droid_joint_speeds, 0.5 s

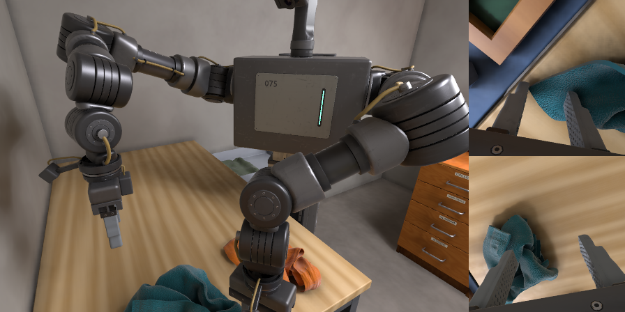R joints 113 31 -118 97 -72 18 19, 552 -265 982, 1 0 -100, -70 -71 -1, 70. L joints 96 -2 -124 82 -57 10 -15, 532 35 821, 0 0 -100, -17 -98 0, 41. Torso joints 717. Base. Camera 862 109 1320, -86 -33 -39, -36 93 0

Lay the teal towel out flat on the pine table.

[0.00, 0.00, 0.00, 0.00, 0.00, 0.00, 0.00, 0.36, -0.01, 0.00, 0.00, 0.00, 0.00, 0.00, 0.00, 0.66, 0.000, 0.000, 0.000, 0.000]
